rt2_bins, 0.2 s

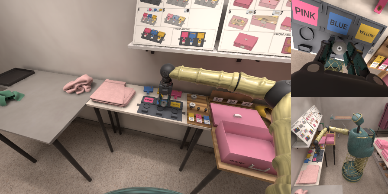R 758 -85 73, -1 -1 -100, -19 -98 1, 39. Base. Camera 135 5 635, 76 5 -64, 6 -100 0

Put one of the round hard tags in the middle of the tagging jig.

0 126 138 119 128 128 128 180 128 128 128
